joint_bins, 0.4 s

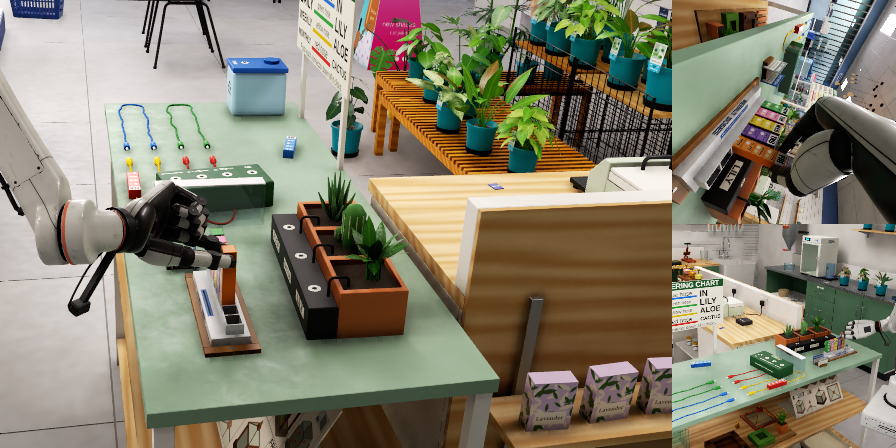R joints 67 34 103 53 91 122, 534 -441 129, 88 -29 -37, 31 95 0, 8, tips 23 46 177, 22 87 178, 10 64 89, -14 61 80, -31 59 72. Torso joints 505. Base. Camera -80 -1566 773, 54 73 -41, 82 -57 7

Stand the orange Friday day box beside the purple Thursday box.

128 129 128 129 130 125 0 127 123 130 126 132 130 128 128 128 128 128 128 128 128 128 128 128 128 128
